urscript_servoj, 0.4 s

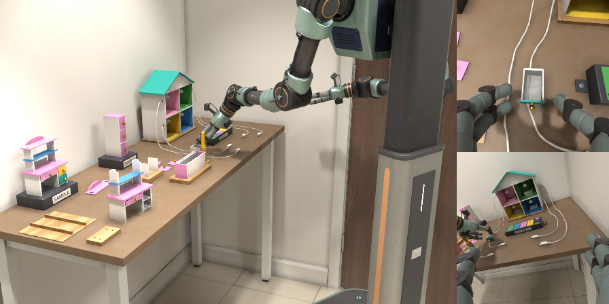R joints -10 15 97 86 -40 29, 528 -170 176, 73 64 -26, 57 -77 -28, 126, tips 0 -75 146, 12 74 147, -12 74 147. L joints 18 -4 67 -28 -56 134, 625 279 54, 50 33 -80, 55 -83 0, 50, tips 0 34 146, 12 -33 146, -12 -33 146. Torso joints 849. Base. Camera -1113 1374 682, 78 -54 -31, -57 -82 -1
servoj([-0.1820, 0.2620, 1.6893, 1.5030, -0.7062, 0.5025]) # right
rq_move(0) # right
set_thumb([0.000, -0.075, 0.146]) # right
set_index([0.012, 0.074, 0.147]) # right
set_middle([-0.012, 0.074, 0.147]) # right
servoj([0.3110, -0.0740, 1.1644, -0.4971, -0.9755, 2.3341]) # left
rq_move(153) # left
set_thumb([0.000, 0.034, 0.146]) # left
set_index([0.012, -0.033, 0.146]) # left
set_middle([-0.012, -0.033, 0.146]) # left
set_torso([0.849])
set_base([0.000, 0.000, 0.0000])

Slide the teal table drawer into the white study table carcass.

servoj([-0.1830, 0.2625, 1.6904, 1.5038, -0.7058, 0.5021]) # right
servoj([0.3682, -0.0588, 0.9805, -0.5277, -0.8637, 2.4070]) # left
rq_move(152) # left
set_thumb([0.000, 0.035, 0.146]) # left
set_index([0.012, -0.034, 0.146]) # left
set_middle([-0.012, -0.034, 0.146]) # left
set_base([0.000, 0.000, -0.0001])
